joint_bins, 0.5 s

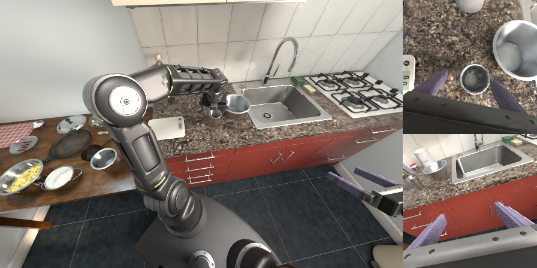R joints 16 -7 -16 121 47 55 74, 480 -273 165, 57 61 -55, 70 -71 -6, 110. L joints 16 3 18 112 -43 50 51, 526 314 129, 36 21 -91, 49 -87 0, 98. Torso joints 541. Camera 33 43 632, 50 36 -79, 58 -82 0

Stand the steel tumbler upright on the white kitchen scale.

128 128 128 128 128 128 128 255 128 152 123 128 108 109 141 227 128
